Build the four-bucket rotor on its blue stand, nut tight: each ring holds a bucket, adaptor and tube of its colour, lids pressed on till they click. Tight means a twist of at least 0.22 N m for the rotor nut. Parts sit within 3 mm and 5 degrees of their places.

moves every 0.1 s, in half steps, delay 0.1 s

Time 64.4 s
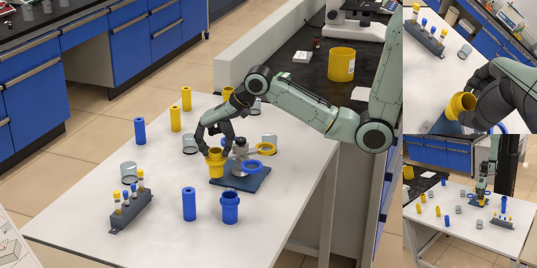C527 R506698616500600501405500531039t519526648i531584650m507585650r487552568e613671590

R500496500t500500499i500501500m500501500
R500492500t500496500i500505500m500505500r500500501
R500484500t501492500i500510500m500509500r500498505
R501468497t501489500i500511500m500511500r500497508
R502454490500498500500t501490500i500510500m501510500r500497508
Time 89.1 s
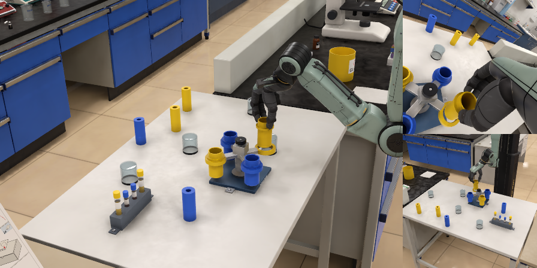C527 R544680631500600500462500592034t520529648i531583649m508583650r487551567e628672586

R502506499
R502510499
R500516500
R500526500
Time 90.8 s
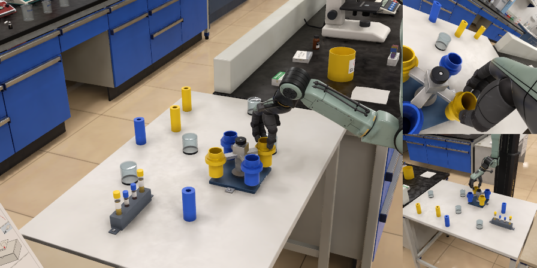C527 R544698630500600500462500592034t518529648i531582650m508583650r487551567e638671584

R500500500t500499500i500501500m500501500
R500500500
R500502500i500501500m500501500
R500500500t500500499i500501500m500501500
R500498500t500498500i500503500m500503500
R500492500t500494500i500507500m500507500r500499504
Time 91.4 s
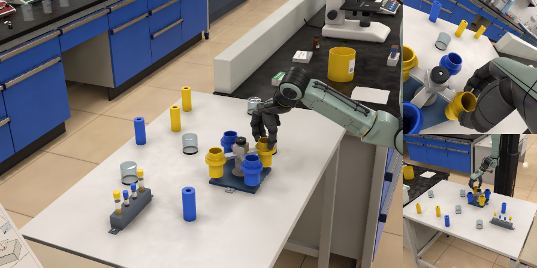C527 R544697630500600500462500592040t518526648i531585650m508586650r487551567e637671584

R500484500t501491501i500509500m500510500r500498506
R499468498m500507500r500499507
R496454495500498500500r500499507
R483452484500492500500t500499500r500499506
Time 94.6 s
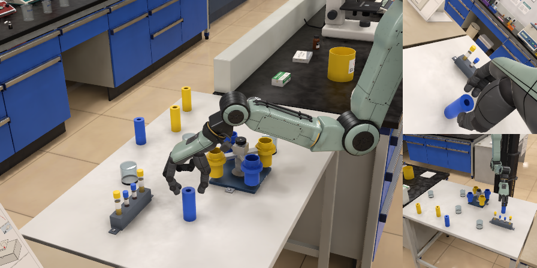C527 R487701570500600500401500513042t519525649i531586650m508586650r487549580e599668583

Rt500510500i500489500m500489500
R500502500t500503500i499498500m500497500
Rt501512497i499495498m500496498r500500499
Rt503525492i498490496m499491495r500500496
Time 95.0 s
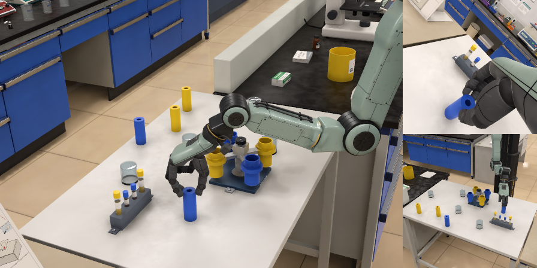C527 R487702570500600500401500513030t519530649i531578651m508579651r487549580e600668583

Rt504535487i498483494m499485493
R500496500t504533488r500500496
R501476502t504533488i497481494m500482493r500500497
R504450505500498500500r500500497
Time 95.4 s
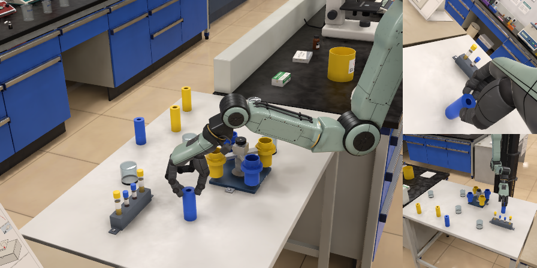C527 R487701570500600500401500513026t519533648i532578650m507579649r487549575e600668583

R518434514500496500500r500500497
R534428524500494500500r500501497
R549432536500490500500
R561438548499486498500m499483493r500501497
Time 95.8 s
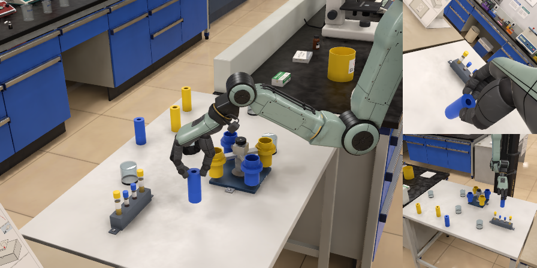C527 R492687574499600500400499509026t519533648i532578650m508579650r487549571e600668584

R573448554499484498500
R577458558501482497500
R578464560501482497500r500501498
R580464559499482498500
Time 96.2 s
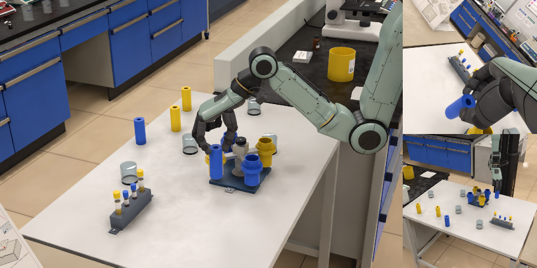C527 R508676586499600500400499497026t519533648i531578650m508579650r487550569e607670587

R579466557501482497500
R576470556501484497500
R567482550501486497500
R554494543501488497500
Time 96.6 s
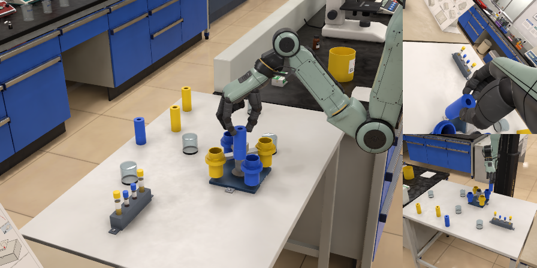C527 R525669599499600500401499484026t519533648i531578650m508579650r487551567e614671590

R536512529501492497500
R519522515499496498500
R507518505499498498500
R503506501
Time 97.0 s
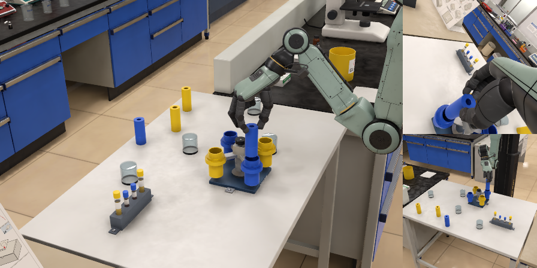C527 R532672604499600500402499479026t519533648i531578650m508579650r487551567e620671590

hold
Rt506534487r500501500
hold
R501502502
R503506501
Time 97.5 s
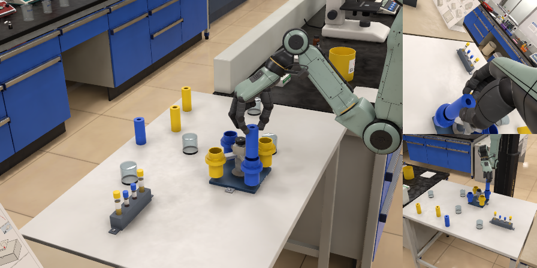C527 R532672604500600500402500479026t519533648i532578650m508579650r487552567e620671590

R503512501
R500518500
R500528500
R500534500
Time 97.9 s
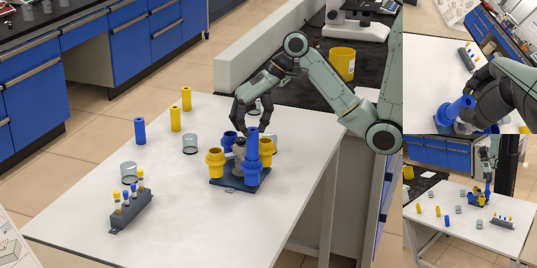C527 R532675604500600500402500479026t519533648i532578650m508579650r487552567e623672588

R500536500
R500536500
R500538500
R502538499
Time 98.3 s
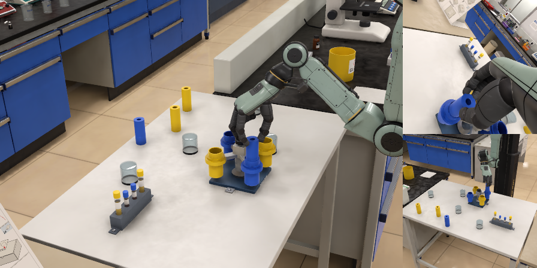C527 R532682604500600500402500479026t519533648i532578650m508579650r487552567e627672587

R502538499
R500536500
R500526500
R500514500
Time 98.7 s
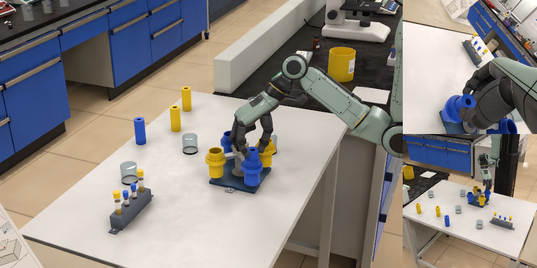C527 R532691604500600500402500479026t519533648i532578650m508579650r487552567e632672584

R500506500
R500502500
hold
hold
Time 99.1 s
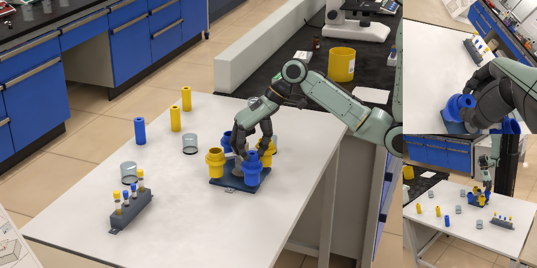C527 R532693604500600500402500479026t519533648i531578650m508579650r487552567e633671584

Rt503525492i497485496m500487495
R500498500t501509498i499495499m500495499
Rt500499500i500501500m500501500
hold
Ri500501500
R500496500t500500499i500501500m500501500
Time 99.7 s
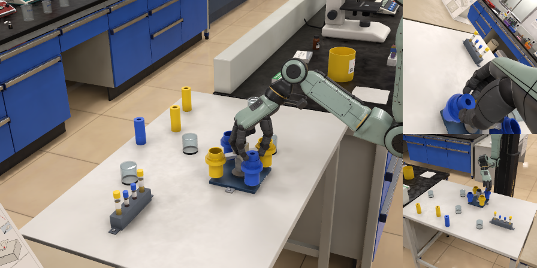C527 R532693604500600500402500479031t519531649i532580650m508581650r487552567e633671584

R500492500t500498500i500503500m500503500
R500484500t500494500i500507500m500507500r500499503
R495472504t500491500i499509499m500509499r500497507
R487462511500502500500t500490500i499510500m500510500r500497508
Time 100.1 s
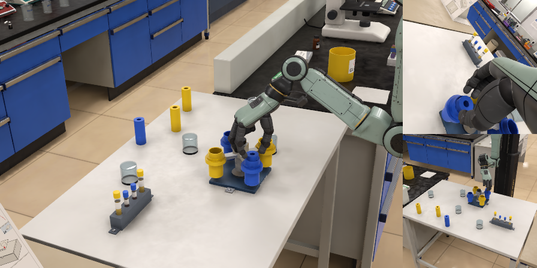C527 R532690604500600500402500479039t519527648i532585650m508586650r487551569e632671584

R467464527500506500500t500492500i499508500m500508500r500498508
R448478543499510498500i500505500m500504500
R431490556499514498500r500500504
R422498563500516500500
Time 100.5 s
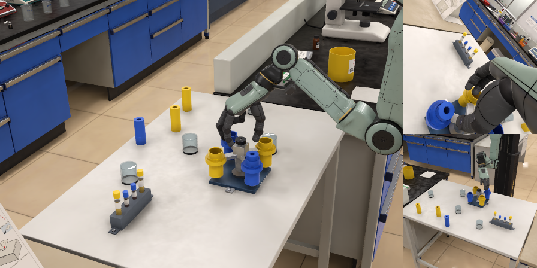C527 R521684613500600499401500486057t519518648i531594650m508595650r487548578e617671591

R421500565501516502500
R420502568503516501500
R419502566503516501500
R419502566501514502500
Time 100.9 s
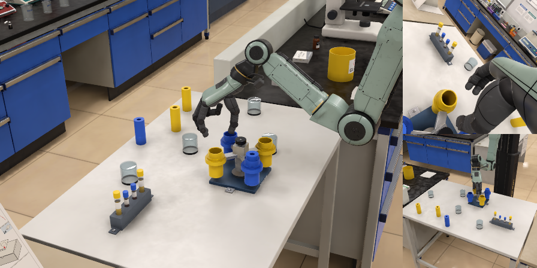C527 R506684626501600499400501496058t519518648i531595650m508595649r487548580e605669598

R419502566501516502500
R421502565501516502500
R421502565504516503500
R419502566504516503500
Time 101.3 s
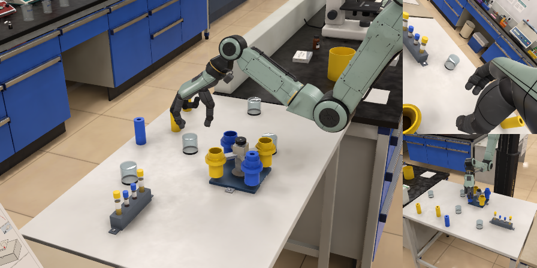C527 R488685640501600499400501508058t519518648i531595650m508595649r487548580e589663606

R419502566501516502500
R419502566501516502500
R421502565504516503500
R422504563502516504500
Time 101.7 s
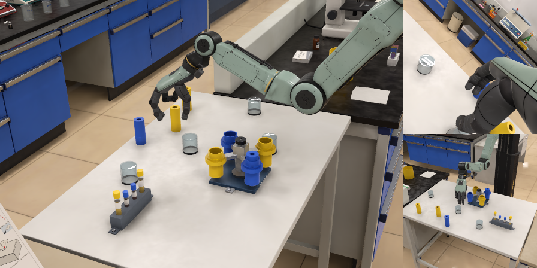C527 R467685657501600499402502521058t519518648i531595650m508595649r487548580e570650617

R430510557502514504500
R442516546504512503500
R463524529
R481528516502504504500
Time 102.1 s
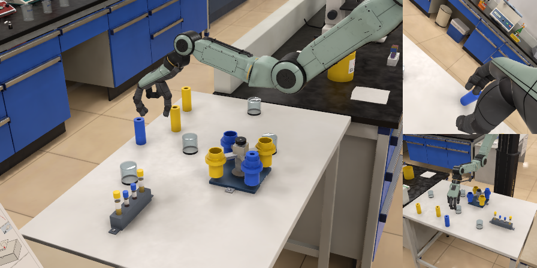C527 R454689667501600499404501529058t519518648i531595650m508595649r487548580e560638623

R494520505
hold
hold
hold
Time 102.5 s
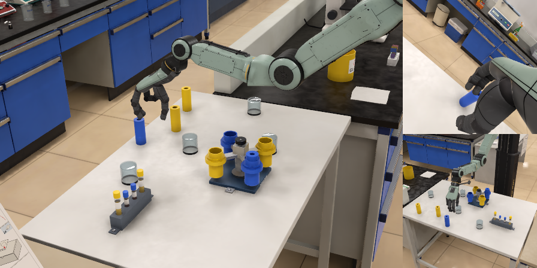C527 R454691668500600500405500530058t519518648i531595650m508595649r487548580e559638623

B501500500
B509500500
B522500500
B534500500
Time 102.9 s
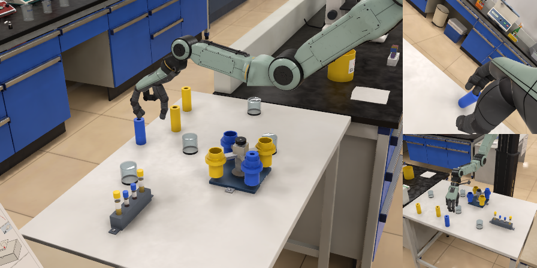C527 R451690670499600500405499530058t519518648i531595650m508595649r487548580e557638626

B540500500
B537500500
B527500500
hold
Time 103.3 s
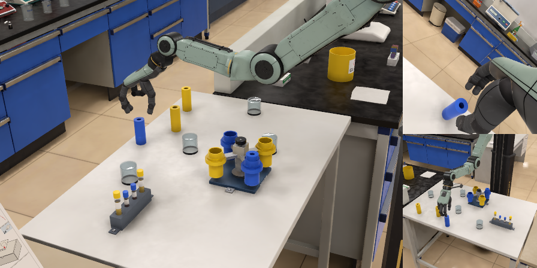C527 R440692683500600499405500530058t519518648i531595650m508595649r487548580e548638636

hold
hold
hold
hold
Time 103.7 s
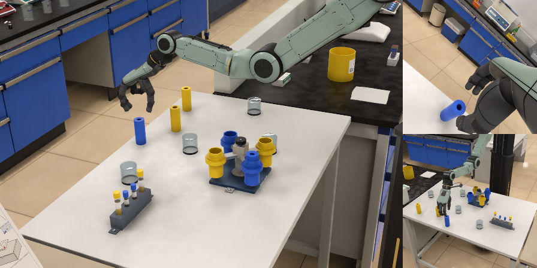C527 R441691682500600500405500530058t519518648i531595650m508595649r487548580e546638638

hold
hold
hold
hold
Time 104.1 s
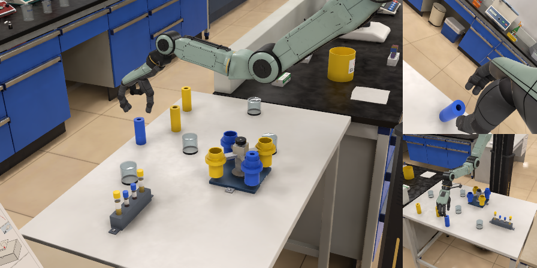C527 R440691683500600500405500530058t519518648i531595650m508595649r487548580e546638638

hold
R498530501t500502500i500498500m500499500
R500554500t500506500i500495500m500495500
R502550499t500509500i500492500m500492500
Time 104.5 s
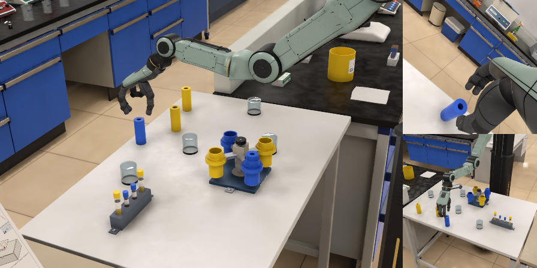C527 R440697683500600500405500530054t519519648i531593650m508593649r487548580e546638638

R500532500t500511500i500490500m500490500
R500518500t500510500i500489500m500489500
R500510500t500509500i500489500m500489500
Rt500509500i500489500m500489500
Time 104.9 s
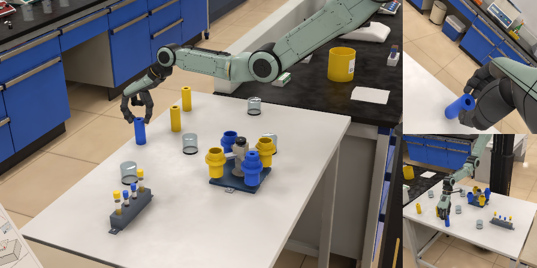C527 R440702683500600500405500530032t519530649i531582650m508582650r487548580e546638638

Rt501504499i499498499m500499499
Rt502518494i498494497m500495496r500500497
Rt504531489i498489495m500489494r500500496
R500496500t504533488i498485495m499486494
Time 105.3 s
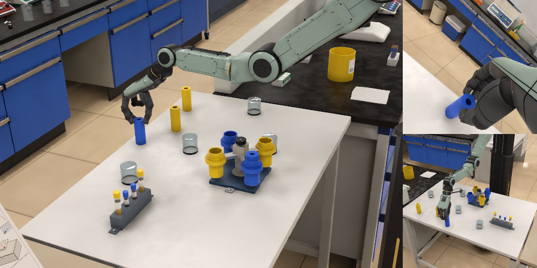C527 R440702683500600500405500530028t519532648i531580650m508580649r487549578e546638638

R504474498i498482495m499484494r500500497
R511452495m499483494r500500497
R525446488r500500497
R539450479t504531489m500484494r500501497
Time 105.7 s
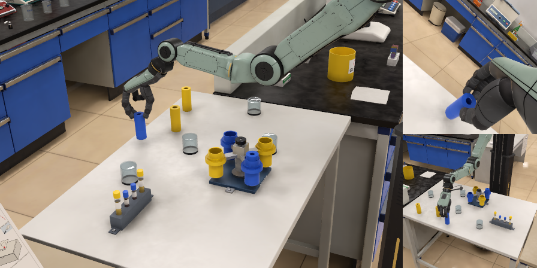C527 R443694681499600500405499530026t519533648i531579650m507579649r487549573e549642636

R549456474r500501497
R560464468
R569472464r500501497
R577474458
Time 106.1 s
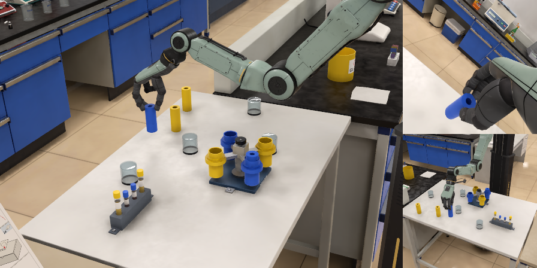C527 R454686676499600500405499531026t519533648i531579650m508579649r487550571e557649632

R585472454
R588472453r500501498
R592474451
R593474453
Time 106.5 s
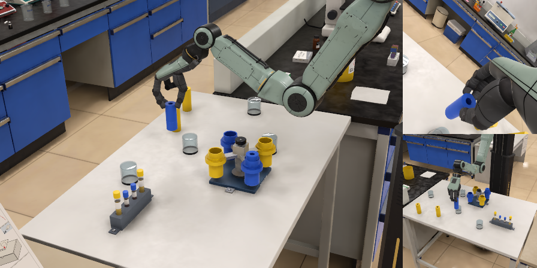C527 R472680666498600501405498531026t519533648i531579650m508579649r487551568e570659625

R593472453
R592472451
R592474451
R590474452
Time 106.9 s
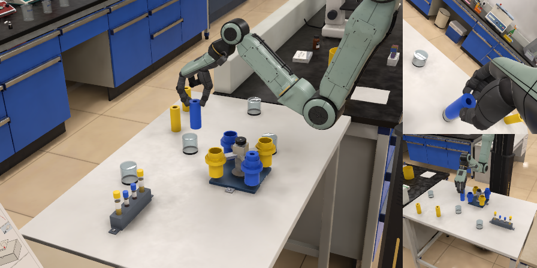C527 R493674655498600501405498531026t519533648i531579650m508579649r487551567e584666617

R588474453
R582480458
R569490464
R548506475
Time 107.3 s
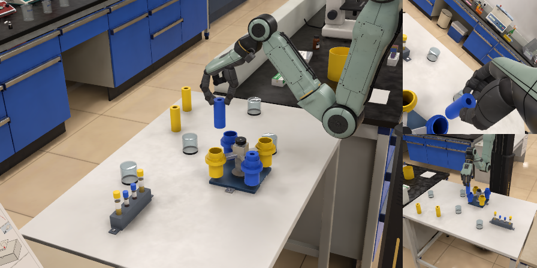C527 R513669644499600500405499531026t519533648i531579650m508579649r487551567e599670609

R528522484
R513520494
hold
hold
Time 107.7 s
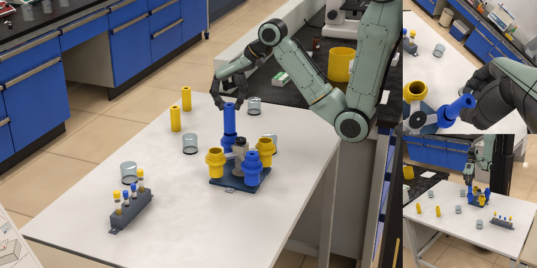C527 R517672642500600500405500530026t519533648i531579650m508579649r487551567e604671606

hold
R502502499
R504506498
R503512501
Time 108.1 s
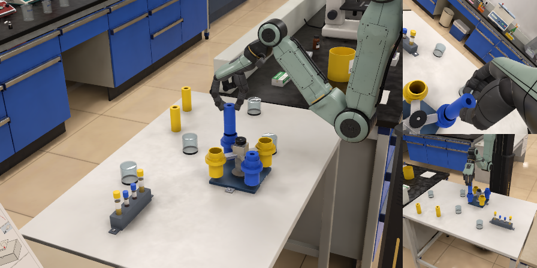C527 R517673642500600500405500530026t519533648i531579650m508579649r487551567e605671606

R503518501
R500526500
R500534500
R502538499
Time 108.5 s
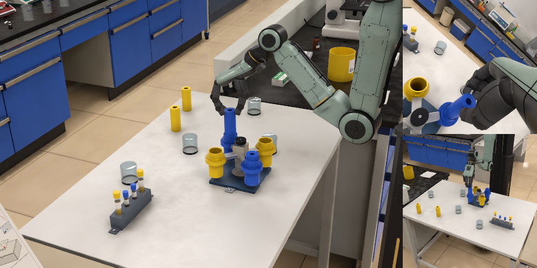C527 R517679642500600500405500530026t519533648i531579650m508579649r487551567e609672604

R502538499
R502538499
R502536499
R500536500t505532489
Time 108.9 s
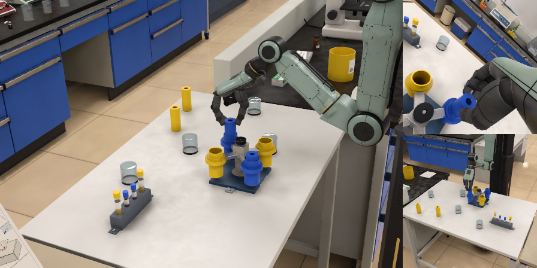C527 R518686642500600500405500530026t519533648i531579650m508579649r487551567e612672602

R500536500
R500528500
R503516501
hold
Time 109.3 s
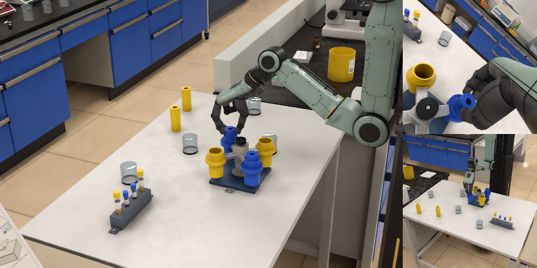C527 R518693642500600500405500530026t519533648i531579650m508579649r487551567e616672600

R500500500
hold
hold
Rt503517496i498491498m500492498
Rt499500500i500499500m500499500
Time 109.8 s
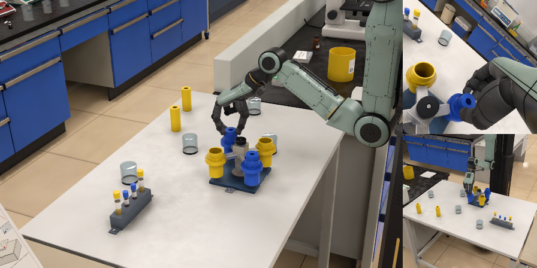C527 R518693642500600500405500530026t519533648i531579650m508579649r487551567e617672600

Rt500499500i500501500m500501500
hold
Ri500501500m500501500
R500496500t500500499i500501500m500501500
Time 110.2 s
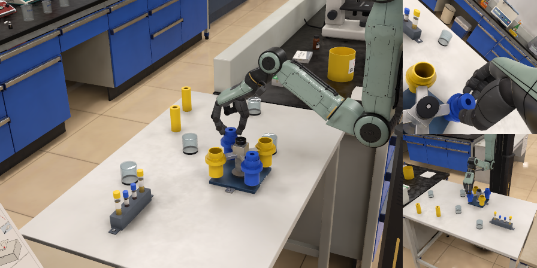C527 R518693642500600500405500530031t519530648i532580650m508580649r487551567e617672600

R500492500t500496500i500505500m500505500r500500501
R498486501t500491500i499510500m500510500r500498506
R495472504t500489500i499511500m500512500
R491462513t500490500i499509500m500510500r500499506
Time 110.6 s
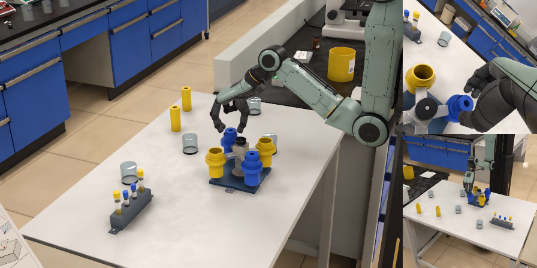C527 R517690643500600500405500530048t519523648i531590650m508590650r487549572e615672601

R475468535500502500500t500495500i500505500m500505500r500499507
R459482553499504498500r500499506
R446496571499506498500
R437504582500508500500r500500502
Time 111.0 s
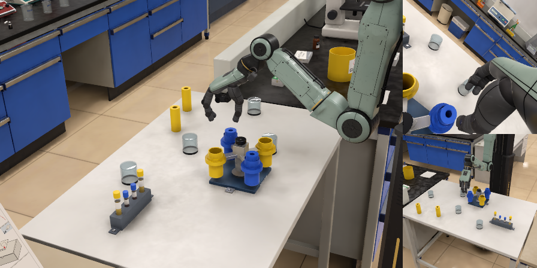C527 R511685651500600499405500532058t519518648i531594650m508595650r487548578e606671606

R437506586503508501500
R437506586503506501500
R437506586501506502500
R436506584501508502500
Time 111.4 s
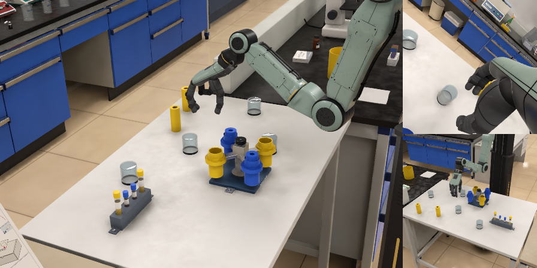C527 R497687670501600499407501537058t519518648i531594650m508595650r487548580e591668617

R435506585503508501500
R435506585503506501500
R436506584504506503500
R438508583504508503500
